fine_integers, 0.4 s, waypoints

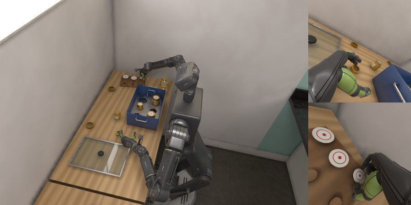R 443 -663 18, 0 0 -100, 48 -88 0, 26, tips 16 18 107, 16 75 107, 6 43 74, -10 40 66, -21 39 60. L 366 60 86, 19 -93 -30, -98 -20 0, 76, tips 15 -1 124, 24 -92 125, 7 -92 125, -10 -40 66, -22 -39 59. Base. Camera 88 1067 1348, 9 -73 -68, -98 -20 9
44261,-66259,1807,-30425,-7815,19,2594,1597,1835,10669,1627,7521,10735,615,4337,7448,-983,4034,6638,-2143,3883,5963,36558,5953,8569,16015,-13038,11696,7594,1499,-141,12426,2391,-9233,12540,668,-9237,12516,-973,-3997,6648,-2162,-3930,5939,0,0,0

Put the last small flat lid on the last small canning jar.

44267,-66261,1826,-30448,-7678,30,2138,1678,2156,10625,1695,7016,10681,615,4338,7343,-984,4040,6538,-2106,3880,5891,36568,5946,8560,16006,-13044,11709,7588,1504,-151,12429,2411,-9178,12513,660,-9245,12468,-976,-3989,6644,-2139,-3925,5905,-6,6,-1
